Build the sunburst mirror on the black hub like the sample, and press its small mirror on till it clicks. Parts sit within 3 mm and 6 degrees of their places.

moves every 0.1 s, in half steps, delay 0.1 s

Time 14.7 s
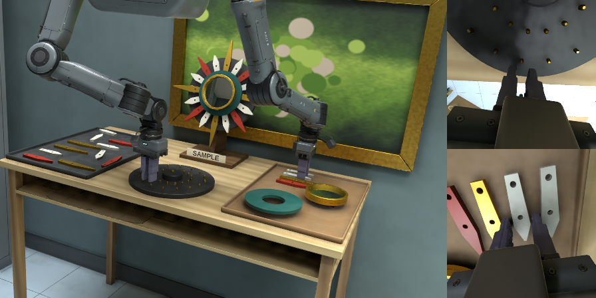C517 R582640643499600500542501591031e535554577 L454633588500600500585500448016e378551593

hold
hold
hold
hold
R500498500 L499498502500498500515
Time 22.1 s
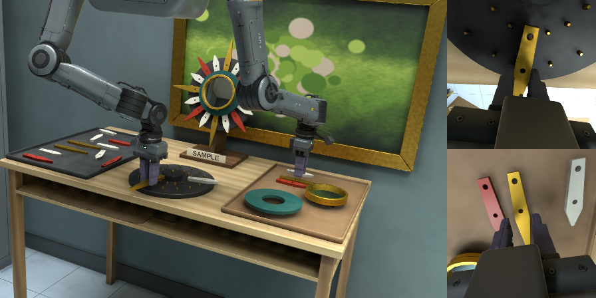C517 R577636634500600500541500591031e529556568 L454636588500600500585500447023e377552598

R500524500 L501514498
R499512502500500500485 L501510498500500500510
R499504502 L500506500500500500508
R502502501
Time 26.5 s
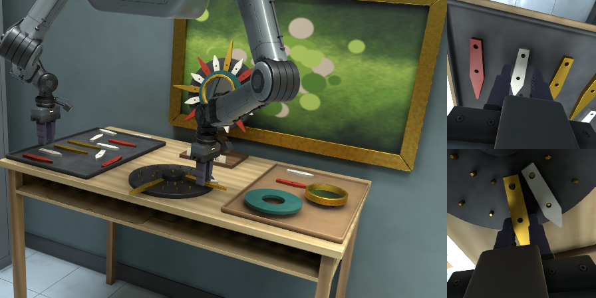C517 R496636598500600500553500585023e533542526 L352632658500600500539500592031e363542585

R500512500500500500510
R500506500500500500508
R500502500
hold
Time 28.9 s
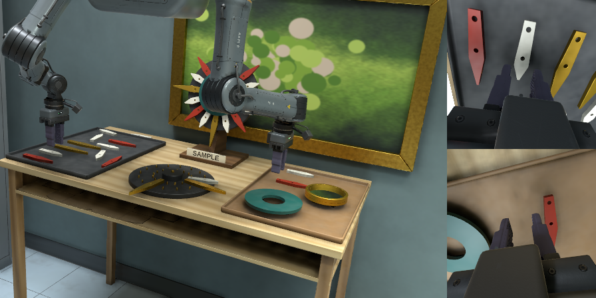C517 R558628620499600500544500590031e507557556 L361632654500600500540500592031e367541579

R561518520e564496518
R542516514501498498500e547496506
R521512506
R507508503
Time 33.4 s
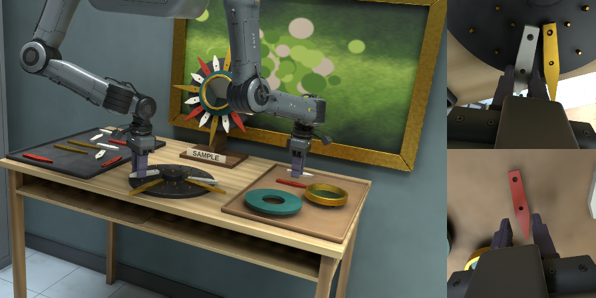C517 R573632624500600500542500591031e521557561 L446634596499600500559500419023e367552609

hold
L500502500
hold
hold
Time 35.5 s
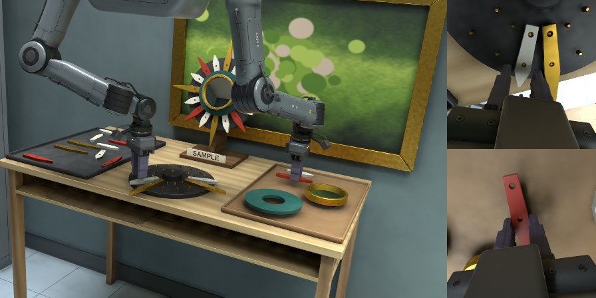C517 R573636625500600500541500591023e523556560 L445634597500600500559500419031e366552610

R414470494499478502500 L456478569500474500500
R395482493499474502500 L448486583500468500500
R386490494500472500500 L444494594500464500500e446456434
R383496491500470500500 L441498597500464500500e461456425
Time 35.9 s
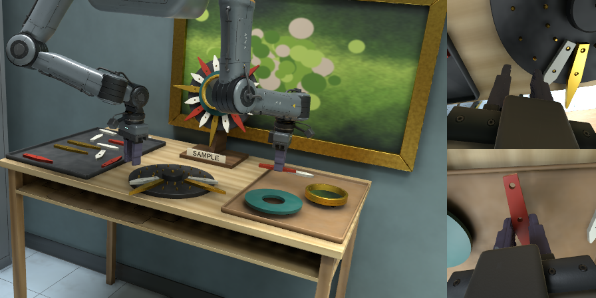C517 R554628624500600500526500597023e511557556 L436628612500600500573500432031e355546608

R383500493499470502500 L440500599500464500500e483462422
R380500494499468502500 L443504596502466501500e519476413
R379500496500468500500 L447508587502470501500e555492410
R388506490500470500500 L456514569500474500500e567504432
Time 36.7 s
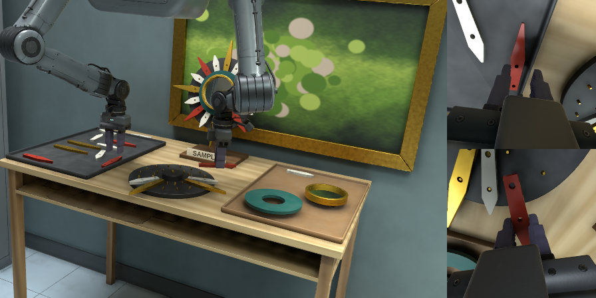C517 R505630621500600500483500599023e524551540 L416631645500600499595500468031e366540579

R477518498
R490514498501498503500
R498512499
hold
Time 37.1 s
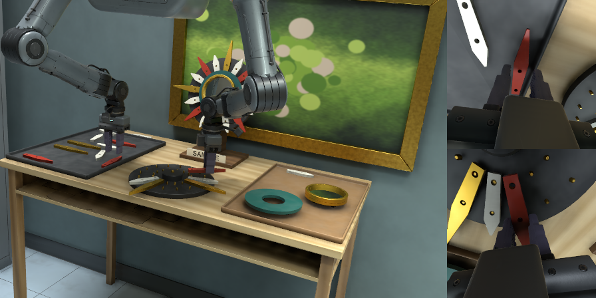C517 R499634620500600500477500597023e530551544 L415632646500600499595500470031e367540579

hold
R500500500
hold
L499500502500500500490
L504504517
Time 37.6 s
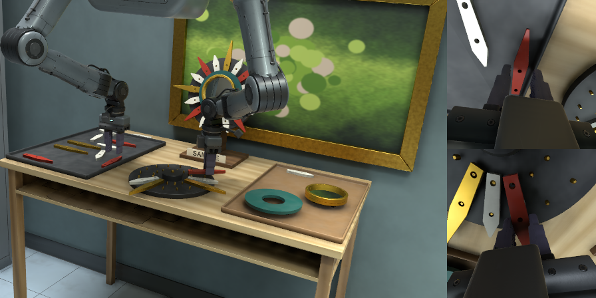C517 R499635621499600500477500597023e531551544 L415632646500600499595500470031e367540579

L511510537
L515518544
L511526537
L505528521
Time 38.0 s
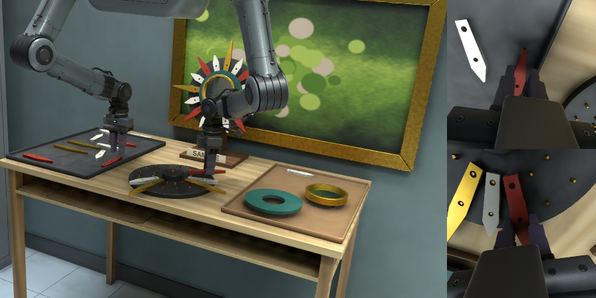C517 R499635621500600500477500597023e531551544 L417635653500600499595500470021e372544582

L502528507
L500524500
L500516500502500501488
L500508500
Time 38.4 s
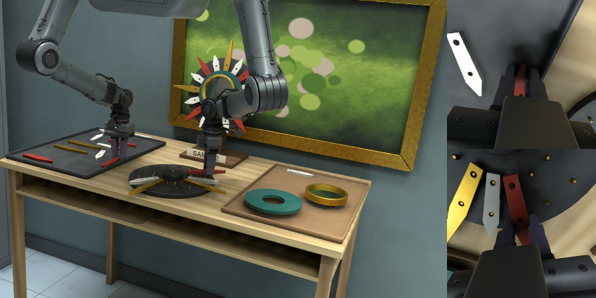C517 R499635621499600500477500597023e531551544 L417641655500600499595500470021e374547586

hold
hold
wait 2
L500500500500500500493
R500504500
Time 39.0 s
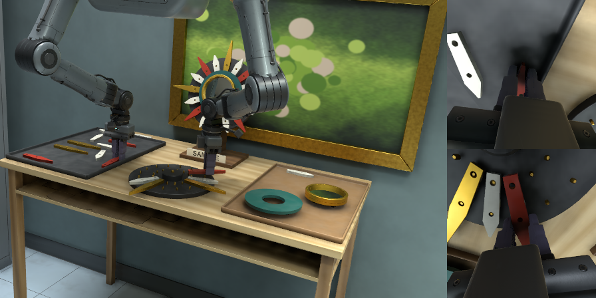C517 R499635621499600500477500597023e531551544 L417641655500600500595500470015e373547586

R502508501
R503512499 L495500502
R500514500 L488498504
R500514500 L483498504
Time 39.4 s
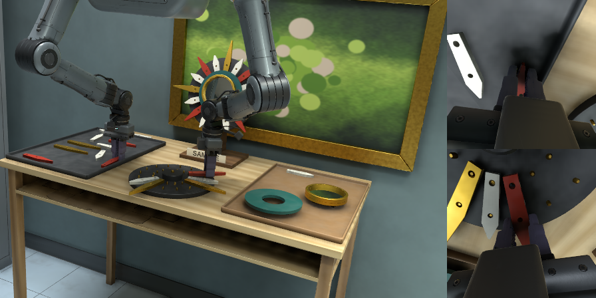C517 R499637620500600500477500597023e532551545 L417641655500600500595500470015e373547586

R500512500500500500510 L485500505500500500510
R500506500500502500508 L492500503500500500506
R500502500
hold
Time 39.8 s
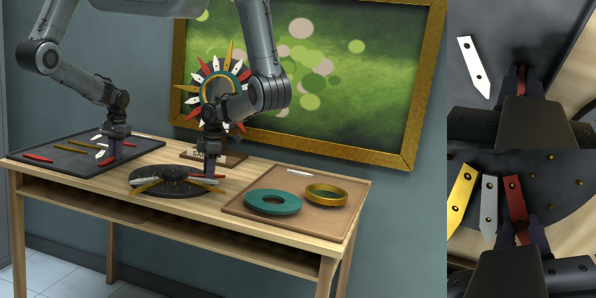C517 R499639621500600500478500598023e533551546 L414641656500600500595500470015e374547585

hold
hold
hold
hold
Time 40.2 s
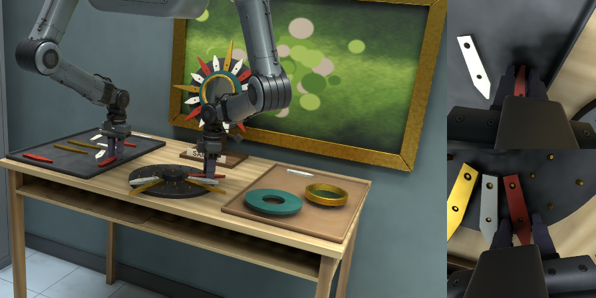C517 R499639620499600500478500598031e533551546 L414641656500600500595500470021e374547585

R500498500
R500484500 L500488500
R500468500 L499472497500500500510
R512462503498502499500 L494468478
R529464503498506499500 L489472457
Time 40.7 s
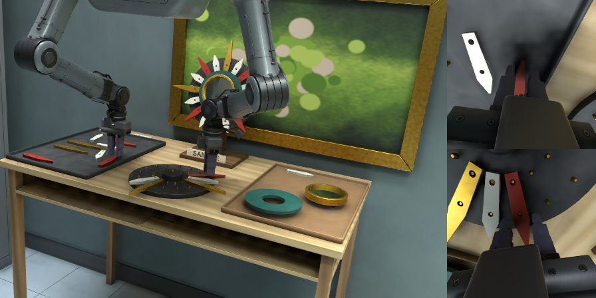C517 R500634621499600500478500598031e531551544 L414637656500600500595500470021e374546584

R552470503500510500500 L487480456
R574476508500514500500e447504481 L491486468
R597484515501518498500e438510499 L497492486
R609492517501522498500e441514520 L500498496
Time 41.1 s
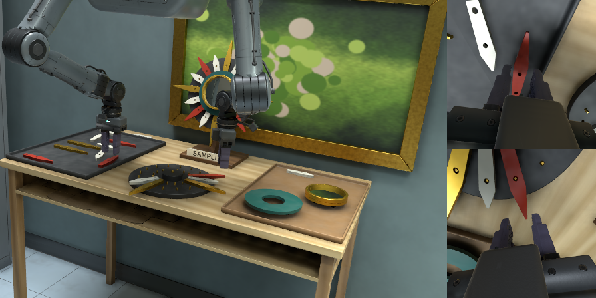C517 R513628622499600500487500599031e521552540 L412633647500600500595500470031e369540578

R616496517498524499500e453518542
R617498520498524499500e472518560
R615500526501522498500e495518569
R615500530501522498500e513516572
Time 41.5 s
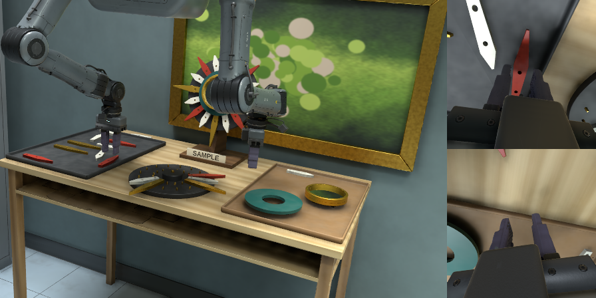C517 R538628626499600500504500600031e510555548 L412633647500600500595500470031e368540578

R613498536501524498500e531510574
R611498541500524500500e551504572
R608498549498522499500e565498569
R603498555499522497500
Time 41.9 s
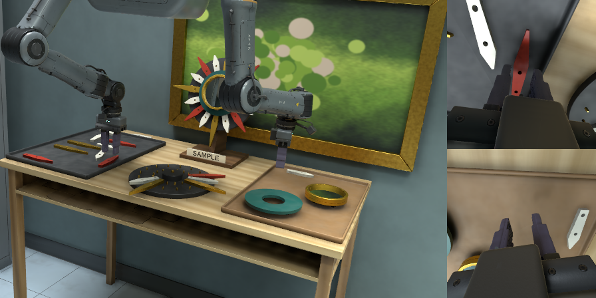C517 R563628634499600500522500598031e516558565 L412633647500600500595500470031e368540577

R589502558501520498500
R576506558501518498500
R557512552501516498500
R538518545501512498500
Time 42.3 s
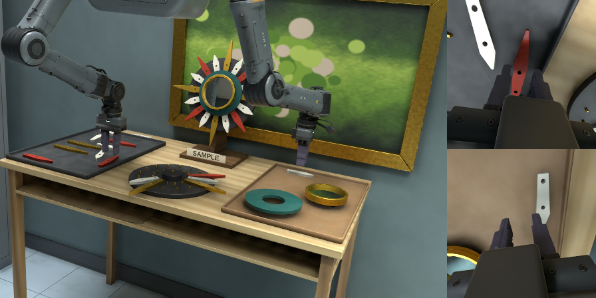C517 R581629646500600500536500593031e533555578 L412633647500600500595500470031e368540578

R522518532500508500500 L498500499
R512512518500504500500
R505506509
hold
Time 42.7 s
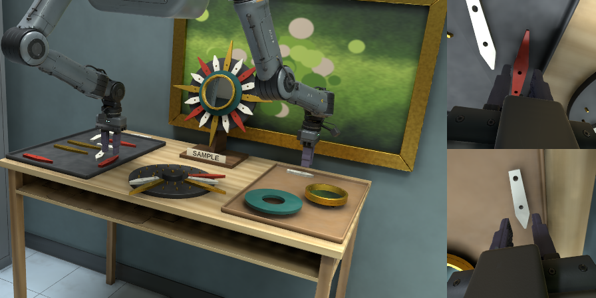C517 R586632652500600500541500591031e541551584 L412633647500600500595500470031e368540577

hold
hold
hold
L500514500500498500500
R500500500500502500500 L500530500500496500500
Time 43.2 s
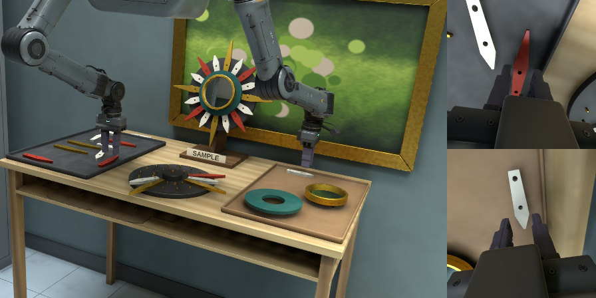C517 R586632652500600500541500591031e541551584 L412633647500600500595500470031e368540577

L500534500
L500530500
L500522500
L500512500
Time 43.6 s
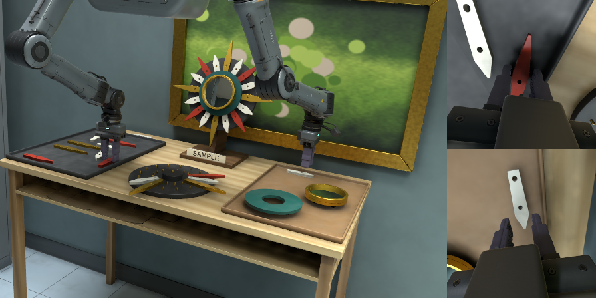C517 R586632652500600500541500591031e541551584 L412640647500600500596500472031e370542579

L498506499
hold
L500500500
L500500500500500500485
hold
L500500500
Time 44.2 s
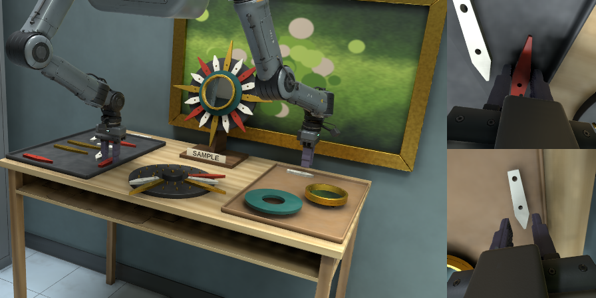C517 R586632652500600500541500591031e541551584 L412642647500600500596500472031e370542580

hold
hold
hold
L500496500
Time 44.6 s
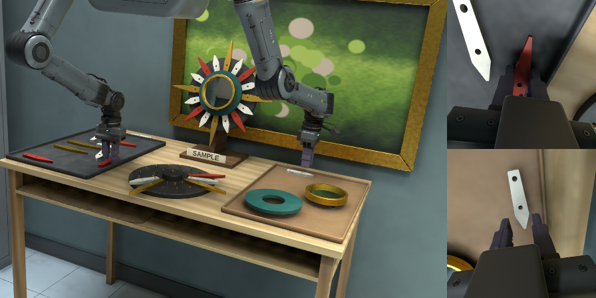C517 R586632652500600500541500591031e541551584 L412642647500600500596500472023e370542580

L500480500
L503464499500500500490
L513458499500496500500
L530456499500490500500
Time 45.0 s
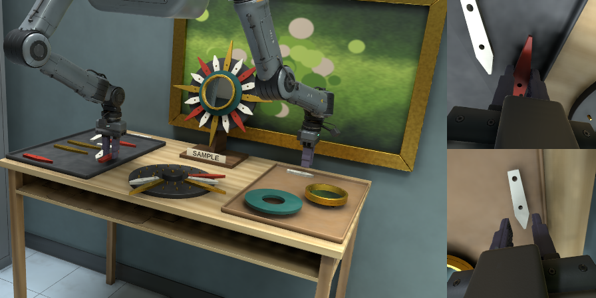C517 R586632652500600500541500591031e541551584 L412636647500600500596500472023e369541579

L555462498500484500500
L573470494500480500500
L591480493498474499500
L602488493498470499500
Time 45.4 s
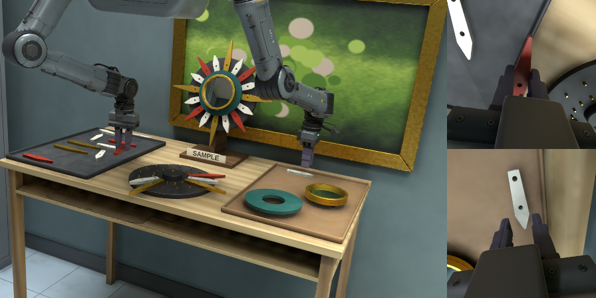C517 R586632652500600500541500591031e541551584 L425628646500600500599500485023e365543585

L606494492500470500500
L602498491500470500500
L596506490501472498500
L587512491501476498500
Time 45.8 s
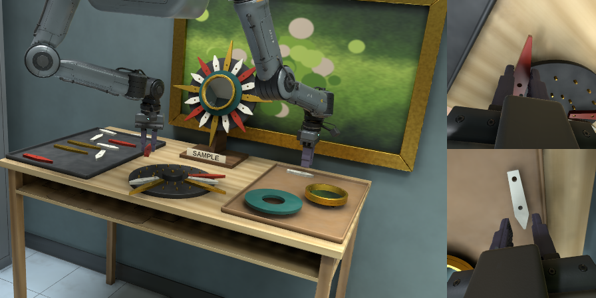C517 R586632652500600500541500591031e541551584 L448628644500600500600500509023e370552604

L569520493498482499500
L551526496498486499500
L533522498501490498500
L518516498
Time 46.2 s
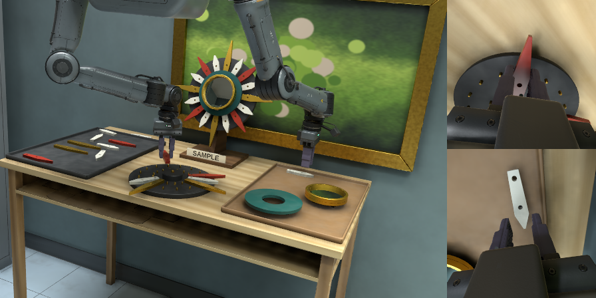C517 R586632652500600500541500591031e541551584 L462632643500600500598500522023e383556608

L507512498500498500500
L503510499
L500506500
hold
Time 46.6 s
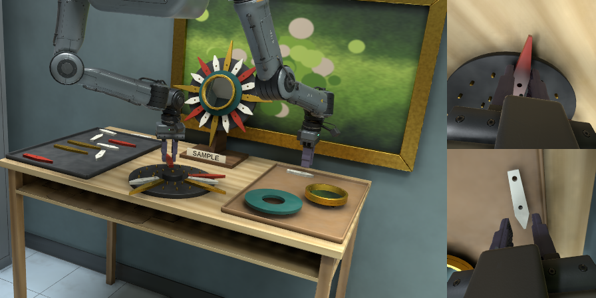C517 R586632652500600500541500591031e541551584 L463635643500600500597500524023e387556607

hold
hold
R499516502 L497504501
R499534502 L497508501
R500538500 L499512502
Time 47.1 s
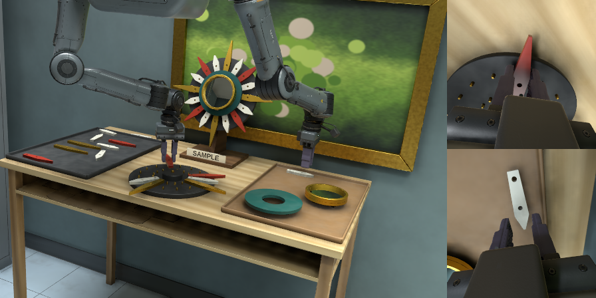C517 R586633652500600500541500591031e541551585 L463635643500600500597500523023e387556607

R500534500 L500514500
R500524500 L501512498
R500514500500500500485 L500510500500500500510
L500506500500500500508
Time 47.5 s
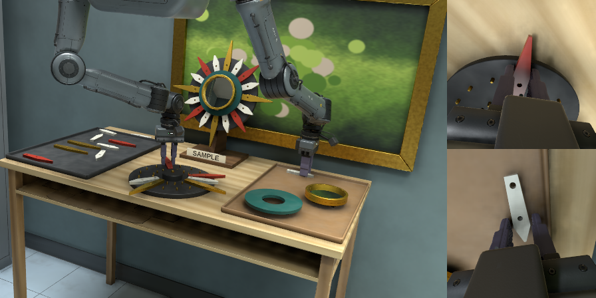C517 R586641653500600500541500591031e544549586 L463638643500600500597500523023e388556605

hold
hold
hold
hold
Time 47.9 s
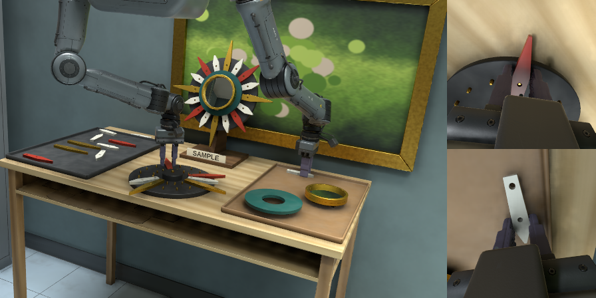C517 R586641653500600500541500591024e544549586 L463639643500600500597500523031e388556605

R500498500 L500498500
R500482500 L500482500
R496464499500500500490 L499466504
R484456492500502500500 L490462515500496500500
R467458481500504500500 L476466527500494500500
